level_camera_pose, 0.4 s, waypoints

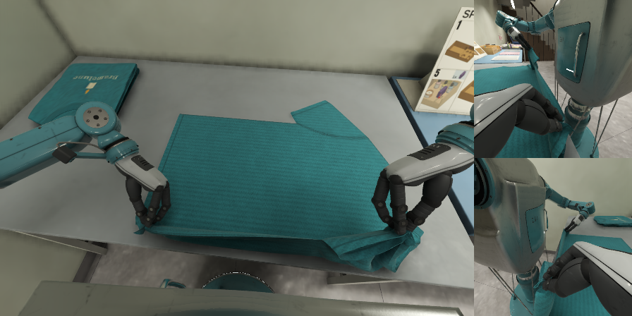R 263 324 89, -8 74 -67, -98 6 18, 0, tips 14 35 125, 22 48 125, 4 49 125. L -189 420 126, -8 72 -69, -99 0 11, 0, tips 12 -38 125, 22 -50 126, 4 -53 127. Base. Head 3 56. Camera 493, 0 83 56, 100 0 0
R566581272492574433402506518000t500500500i500500500m500500500 L453605282492572431401500511000t500500500i500500500m500500500 B500500500 E500500

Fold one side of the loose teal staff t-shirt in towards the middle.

R566584281492574433402506518000t505539481i495475486m501488494 L453606285492569428401500511000t508459479i497524488m500515492 E501500
